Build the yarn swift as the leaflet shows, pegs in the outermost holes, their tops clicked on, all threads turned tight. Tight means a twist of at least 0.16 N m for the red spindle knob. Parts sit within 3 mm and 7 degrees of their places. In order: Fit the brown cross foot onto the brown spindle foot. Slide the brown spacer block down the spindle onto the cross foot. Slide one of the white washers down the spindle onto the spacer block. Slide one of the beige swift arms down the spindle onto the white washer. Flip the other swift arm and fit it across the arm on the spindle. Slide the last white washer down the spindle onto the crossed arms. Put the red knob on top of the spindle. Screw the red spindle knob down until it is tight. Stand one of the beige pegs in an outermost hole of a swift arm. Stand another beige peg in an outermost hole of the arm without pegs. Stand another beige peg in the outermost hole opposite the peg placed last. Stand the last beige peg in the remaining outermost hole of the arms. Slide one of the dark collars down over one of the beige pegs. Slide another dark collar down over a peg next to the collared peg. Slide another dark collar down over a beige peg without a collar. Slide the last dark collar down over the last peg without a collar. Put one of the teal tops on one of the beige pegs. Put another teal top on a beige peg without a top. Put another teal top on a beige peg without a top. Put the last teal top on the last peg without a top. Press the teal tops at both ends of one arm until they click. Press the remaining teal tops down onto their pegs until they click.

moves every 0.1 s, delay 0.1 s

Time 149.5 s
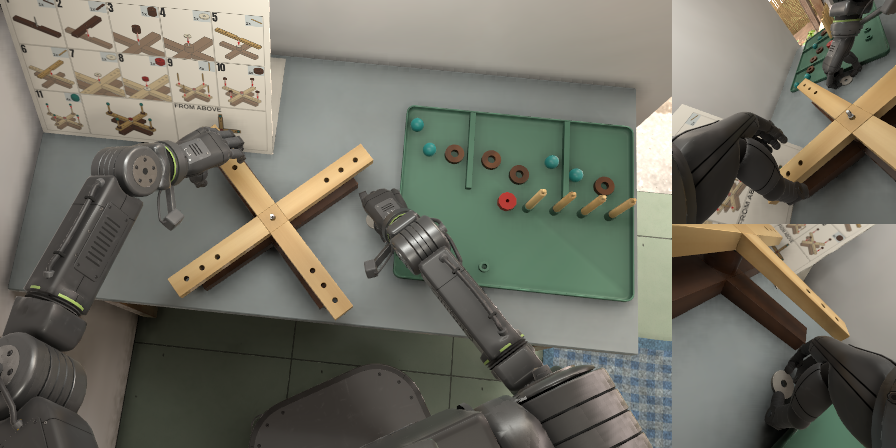C575 R522783326499600502455498589016t514519590i514558591m505537559r492534553l482533548e575723245 L459749338504600508419508442056t513495605i517426606m503426605r490426602l477426592e420687254

hold
hold
R501494500t499501499r499501499l500501499
R502487499500499500500
R510478494500496500500i500497499m500500501
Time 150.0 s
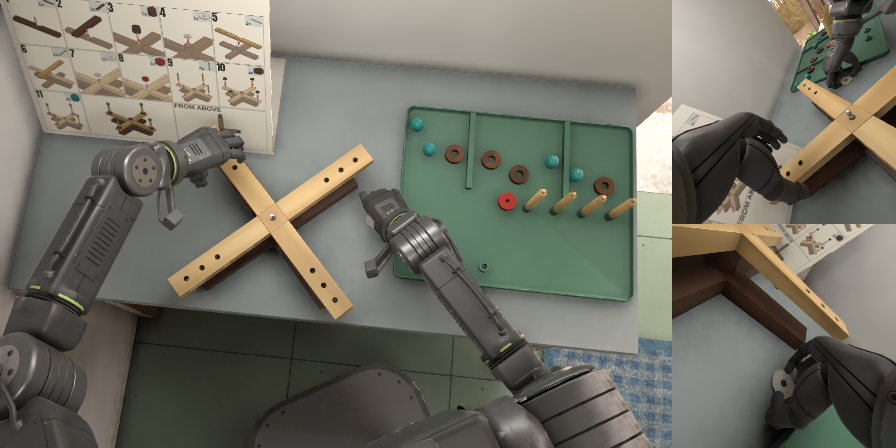C575 R522783326499600502455498589015t514519590i515558591m505537556r492534551l482533546e575723245 L459749338504600508419508442056t513495605i517426606m503426605r490426602l477426592e420687254

R520474487500491500500t500501500l500500501
R533479479500485501500r500500501
R543487473500480501500m500500501
R549494470499476501500
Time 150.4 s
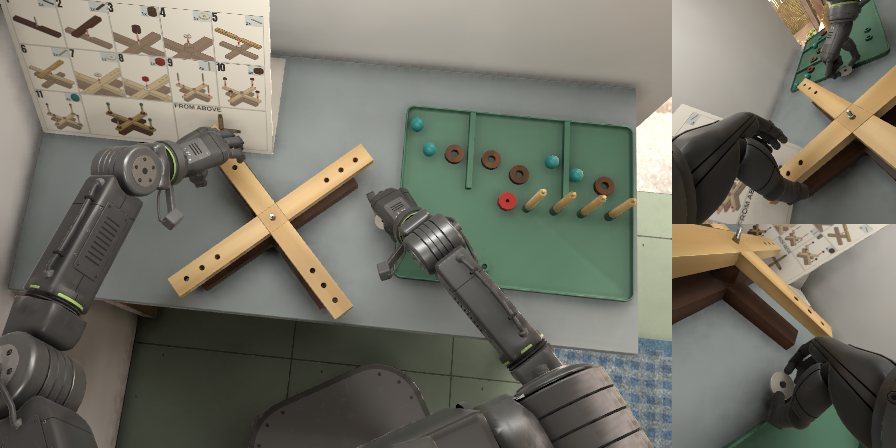C575 R526776323499600502448498586015t514520591i514557591m505537557r491534550l482534546e584720244 L459749339504600508419508442056t513495605i517426606m503426605r490426602l477426592e419687254

R552497468499475500500m500500501r500500501
R553498467499474500500
R552500468499475500500l501499501
R546505471499478501500i500498500
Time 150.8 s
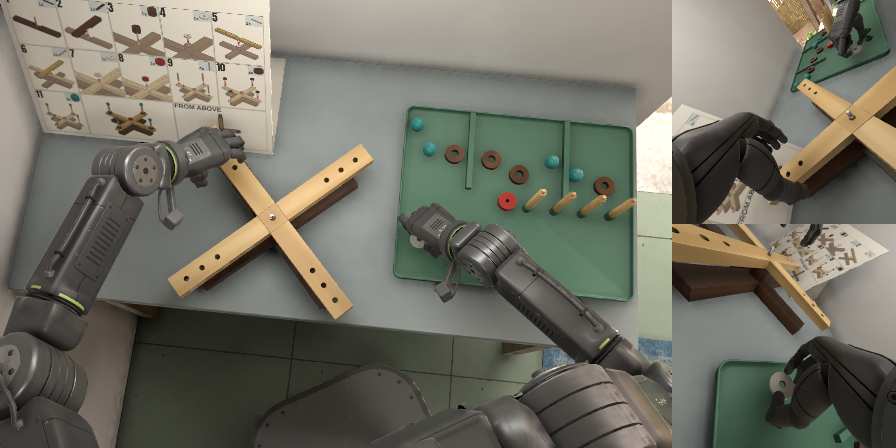C575 R542775314499600502428498570015t514520591i514557591m505537558r491534552l482534546e606707246 L459749339504600508419508442056t513495605i517426606m503426605r490426602l477426592e420687254

R538512476499482500500
R526516484
R515516491500494500500
R506511496
